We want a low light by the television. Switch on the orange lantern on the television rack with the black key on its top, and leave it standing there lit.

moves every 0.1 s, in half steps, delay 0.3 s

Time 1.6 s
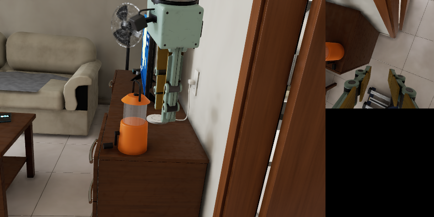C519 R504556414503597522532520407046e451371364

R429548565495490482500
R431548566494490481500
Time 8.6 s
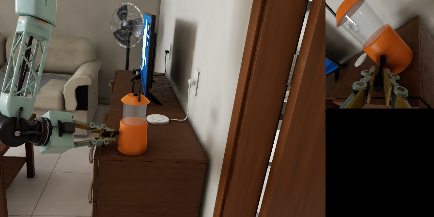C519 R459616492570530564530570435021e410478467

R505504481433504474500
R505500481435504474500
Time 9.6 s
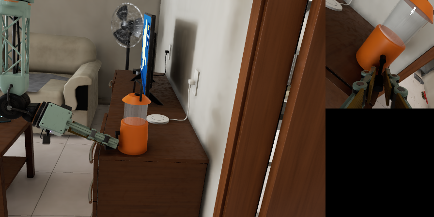C519 R463617483592537513533447422021e386467472

R497498499500500496500
R495508507546498516500
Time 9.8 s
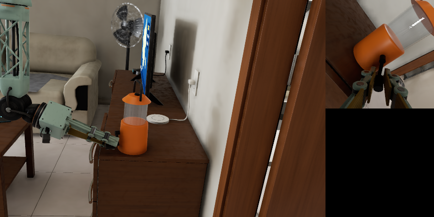C519 R463616481595531506528427437021e383470473

R493512513563498527500
R495512512562500529500
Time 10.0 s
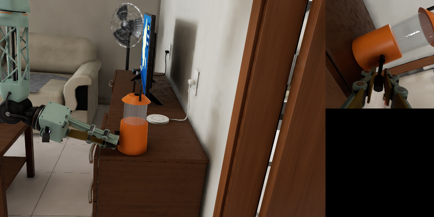C519 R463615481597525501522417448021e381475474

R494510515562500529500
R494506515562500529500
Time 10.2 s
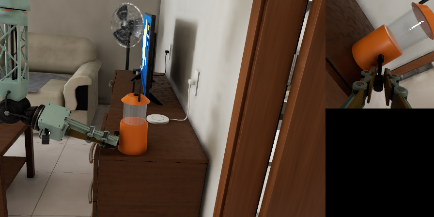C519 R463616482595531508528432432021e382473474

R493504516561498528500
R493502516561498528500
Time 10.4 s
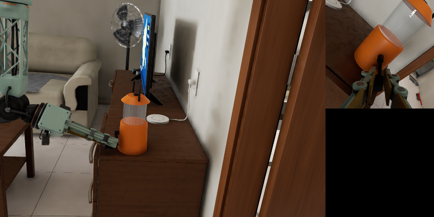C519 R462617483591537516534453419021e385469473

R492500518561498528500
R494496517563498527500
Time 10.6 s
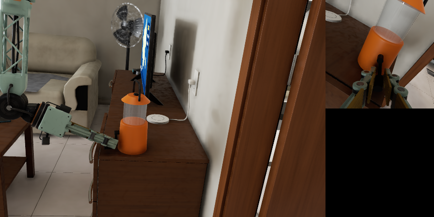C519 R461618485587542525537477410021e388466472

R494494517566498527500
R494490517568498528500
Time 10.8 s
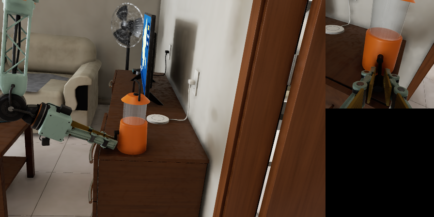C519 R461619487583543535538501408021e393465470

R494488517571498529500
R494486517576498529500
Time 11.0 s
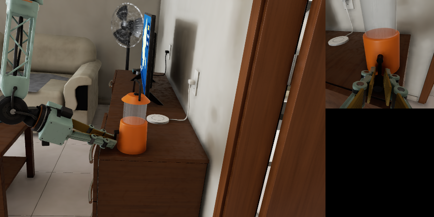C519 R460618489579542545537527411021e397465469

R494484515577498528500
R498492505535496510500
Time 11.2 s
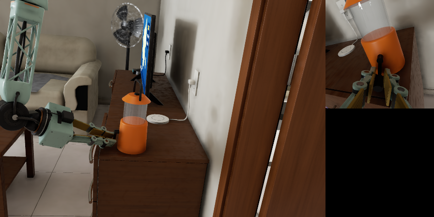C519 R459617491574539555532552421021e402468469

R505506493472496483500
R508512486435500470500
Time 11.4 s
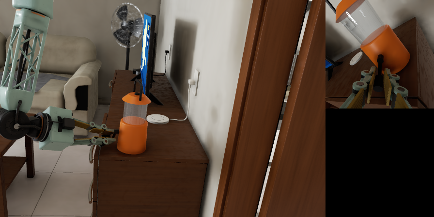C519 R458616493570531564524575438021e407474468

R508512482425504469500
R505510481424504471500
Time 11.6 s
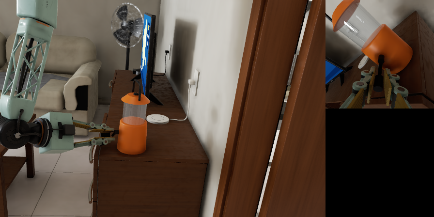C519 R458616493569527567524579444021e411480467

R505506481427504472500
R505502481431504475500
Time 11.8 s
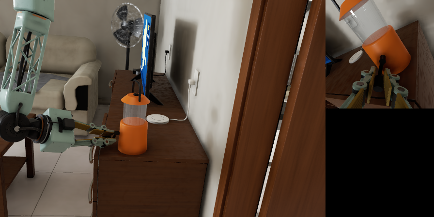C519 R459617491572534560534559426021e408475468

R505500481433504475500
R505496481435502474500
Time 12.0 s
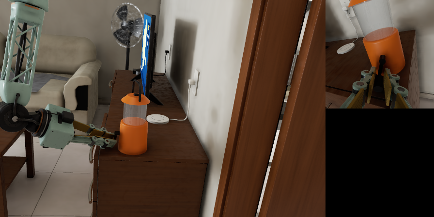C519 R460618489577540550538533414021e403469469

R504494482437502473500
R505492484437502473500
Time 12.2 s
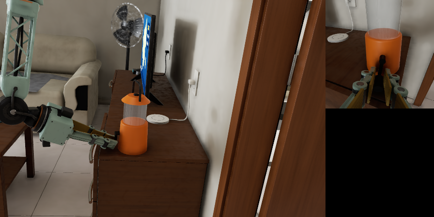C519 R461619487581543539540507409021e397466470

R503490485437502473500
R503488485439502472500
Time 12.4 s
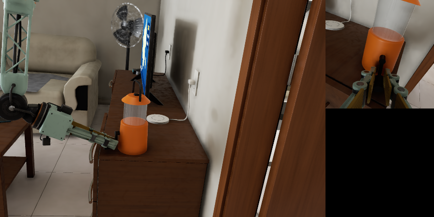C519 R462618485586543529539482410021e393464470

R504486486436500472500
R504484486435500470500
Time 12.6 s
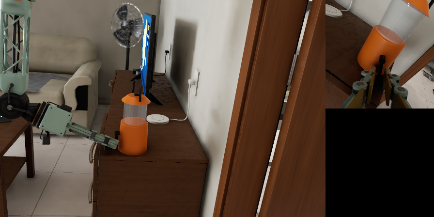C519 R462618484590540519536458417021e388465472

R501486490451500477500
R497498499501500497500
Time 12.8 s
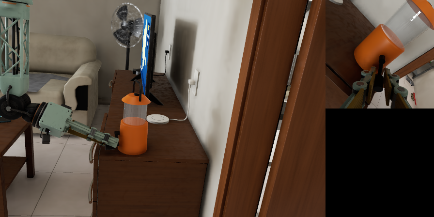C519 R463617482593534509531437429021e385468473

R495508507546498518500
R495512512563498527500
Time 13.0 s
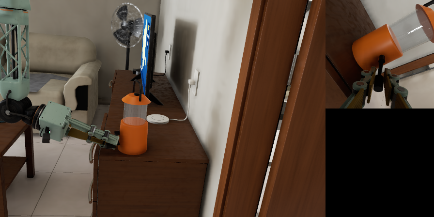C519 R464615481596527502523419446021e382473474

R493510513562500529500
R494510515561500530500
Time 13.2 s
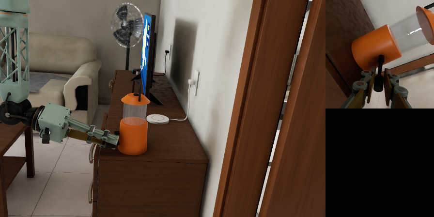C519 R463615481596527504524423440021e381476474

R493506516560500529500
R493504516561500528500
